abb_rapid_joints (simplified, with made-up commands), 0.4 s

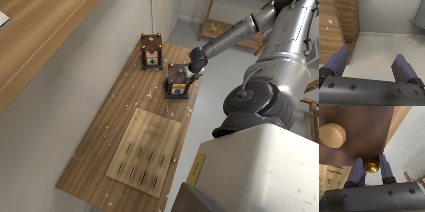R joints 33 101 -82 124 67 -45 -101, 221 -511 219, 0 0 -100, -73 -69 0, 32. L joints 75 101 -102 122 78 -66 23, 279 518 287, 0 0 -100, 0 100 0, 94. Torso joints 615. Base. Head -62 68. Camera 186 -50 858, 17 -33 -93, -89 -46 0
T_ROB_R: MoveAbsJ [33.2,101.3,-82.5,123.8,67.2,-45.0,-100.5], v10, fine, tool0;
T_ROB_R: g_MoveTo 31.8;
T_ROB_L: MoveAbsJ [74.7,101.3,-101.5,122.5,77.6,-66.1,23.5], v10, fine, tool0;
T_ROB_L: g_MoveTo 94.0;
Set_torso [614.6];
Set_base [0.0,0.0,0.0];
Set_head [-62.3,68.5];

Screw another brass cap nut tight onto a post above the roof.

T_ROB_R: MoveAbsJ [37.9,101.4,-86.5,123.9,67.3,-45.8,-61.5], v50, fine, tool0;
T_ROB_R: g_MoveTo 0.0;
T_ROB_L: MoveAbsJ [74.7,101.4,-101.4,122.5,77.7,-66.3,23.4], v10, fine, tool0;
Set_torso [613.7];
Set_base [0.0,-0.1,0.0];
